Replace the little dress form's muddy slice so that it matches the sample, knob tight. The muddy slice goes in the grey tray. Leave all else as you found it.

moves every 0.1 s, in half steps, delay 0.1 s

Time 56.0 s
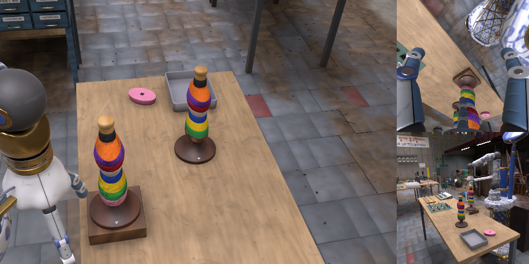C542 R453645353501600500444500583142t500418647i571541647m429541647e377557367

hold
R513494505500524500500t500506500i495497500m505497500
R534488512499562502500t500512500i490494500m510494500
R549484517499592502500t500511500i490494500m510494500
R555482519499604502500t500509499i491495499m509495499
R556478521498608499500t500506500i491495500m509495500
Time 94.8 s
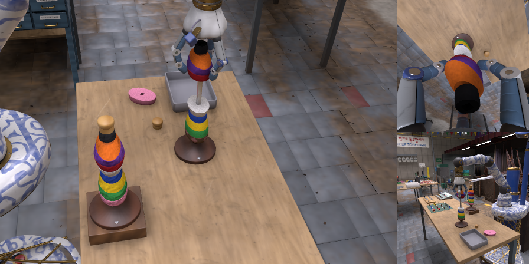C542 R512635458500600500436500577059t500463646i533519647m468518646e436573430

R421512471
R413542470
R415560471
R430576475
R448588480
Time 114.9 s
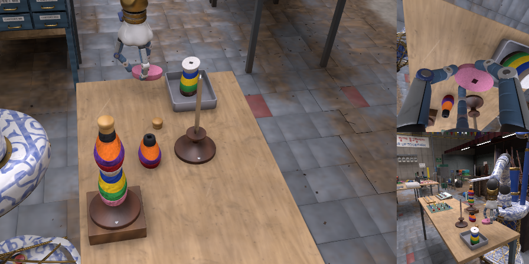C542 R471672507500600500600500502046t500481645i530516647m464518647e417570461

R530456460500462500500
R533456457500462500500m515495497
R534458456499464502500
R534460456499464502500
R534462456500462500500
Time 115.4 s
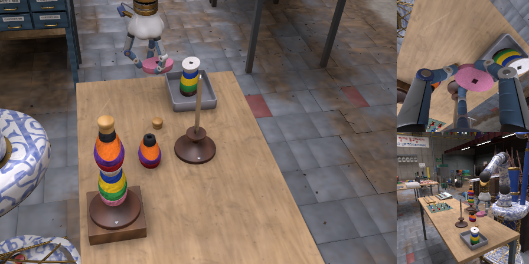C542 R479661496500600500594500535046t500481645i530516647m464519647e418567453

R535462454500462500500
R535462454500462500500
R535462454500464500500
R535460454500464500500
R535460454498462499500
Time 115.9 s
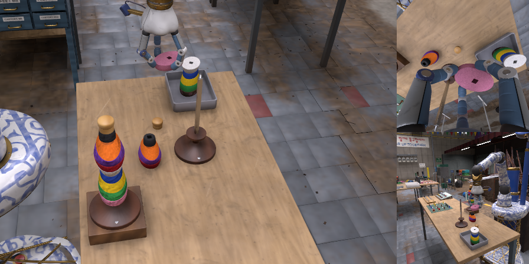C542 R488651484500600500576500565046t500481645i530516647m464519647e419566447

R535462454498462499500
R535462454500464500500
R535462454500464500500
R535464454500462500500
R534466456500462500500
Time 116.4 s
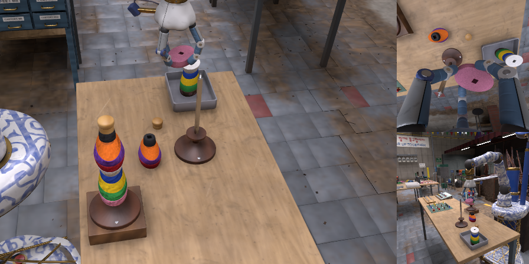C542 R497640472500600500550500586046t500481645i530516647m464519647e422566442

R534466456500462500500
R534470456500464500500
R533472457500464500500t500504498i485496495m515496496
R532478459500462500500
R530484460500462500500
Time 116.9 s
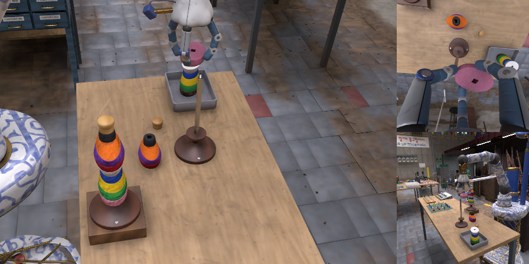C542 R506632460500600500519500598046t500481645i530516647m464519647e428569438

R526494463500464500500
R525506467500464500500
R518520477498470499500
R509528489498480499500
R502520496500490500500
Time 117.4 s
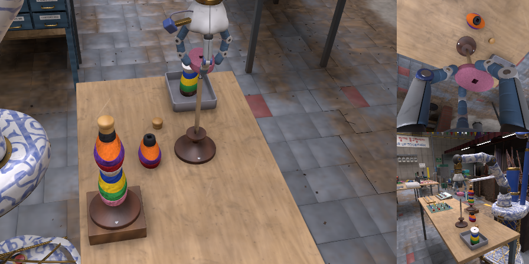C542 R513632452500600500486500599046t500481645i530516646m464519646e434572435

R501508498
hold
hold
Rt500503499i485497496m514496497
R497502501t500502500i487497497m513497498
R497506501t500501500i488498497m512497498
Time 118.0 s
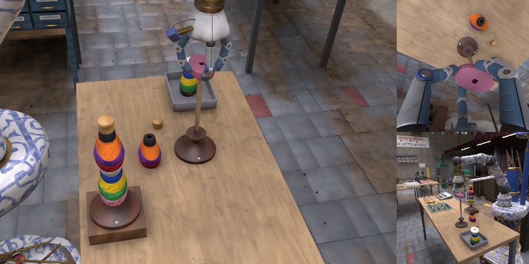C542 R513635451500600500482500598046t500481645i530516646m464519646e434572435

R498510499t500501500i489498497m511498498
R498510499
R500510500t500501500i490498498
R500508500m510498499
R500510500t500501500
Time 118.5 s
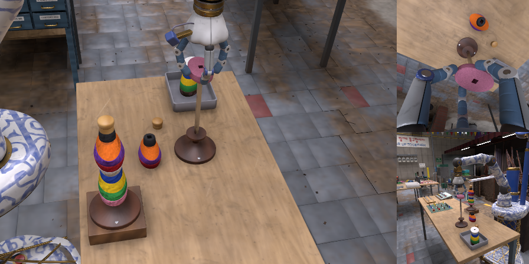C542 R513637451500600500482500598047t500480646i531516647m464519647e434572435

R500510500i490498498
R500510500m510498498
R500510500i491498498
R500510500
R500508500
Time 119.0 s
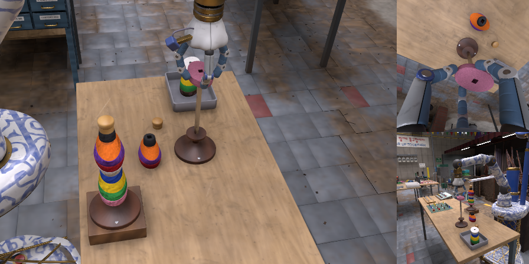C542 R513640451500600500482500598047t500480646i531516647m464519647e434572435

R500508500
R498510499
hold
hold
hold
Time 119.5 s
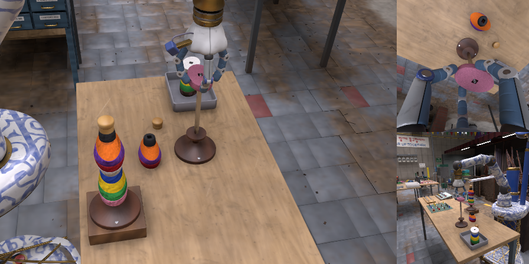C542 R513642451500600500482500598047t500480646i531516647m464519647e434572435

R500514500
R502530501504498500500
R503542499513500501500
R502546496520500504500t500501499
R502548496526500505500m509498499
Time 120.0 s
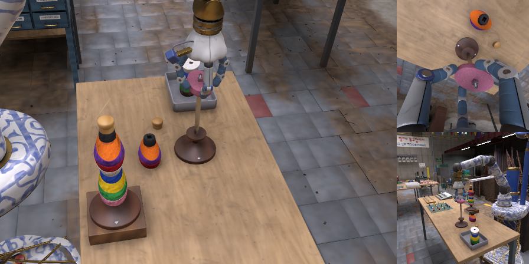C542 R513647451500600504482496598047t500480646i531516647m464519647e435572434

R501552498526500505500i491499498
R501558498524500504500
R501564498520500504500m509499499
R501574498512500503500
R502582501
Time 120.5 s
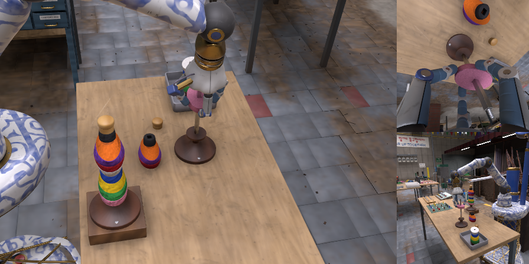C542 R513661451496597525482475595047t500480646i531516647m464519647e439575427

R501586503
R501582503
R501566503
R501546503i493499499m507499499
R501526503498502499500t500501500i497500500m502500500
